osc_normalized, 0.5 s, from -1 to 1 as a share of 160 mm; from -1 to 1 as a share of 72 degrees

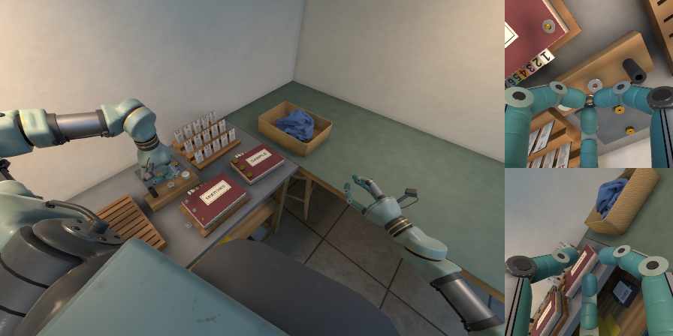R 587 -79 141, 64 77 -2, 7 -8 -99, 26, tips 0 -21 146, 18 10 146, -18 11 146. L 324 491 130, 0 1 -100, -93 36 0, 11, tips 0 14 132, 11 -6 133, -12 -7 133. Base. Head 28 48. Camera 93 38 646, 59 31 -75, 46 -89 0

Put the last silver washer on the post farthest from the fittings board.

[0.000, 0.000, 0.000, 0.000, 0.000, 0.000, 0.63, 0.000, 0.000, 0.000, 0.000, 0.000, 0.000, 0.000, 0.000, 0.000, -0.150, -0.507, -0.089, -0.003, -0.004, -0.024, 1.00, 0.000, 0.000, 0.000, 0.000, 0.000, 0.000, 0.000, 0.000, 0.000, 0.000, 0.000, 0.000, 0.000, 0.000]
